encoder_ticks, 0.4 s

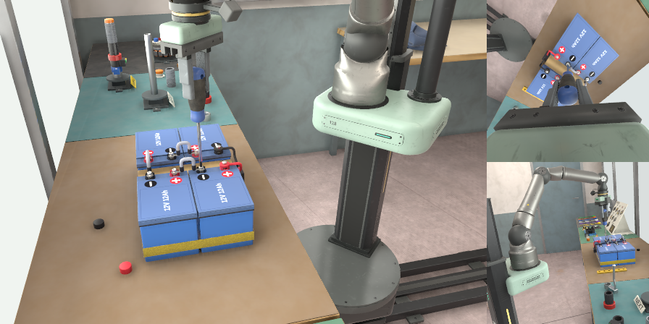R joints -24 37 -54 83 -150 -76 -124, 589 -103 1046, 0 0 -100, 100 3 0, 31. Torso joints 484. Camera 1133 392 1312, -70 -51 -50, -58 81 -1
1775,2468,1431,2988,340,1185,641,31,484

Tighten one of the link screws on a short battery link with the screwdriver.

1730,2521,1324,2990,426,1154,1135,1,484
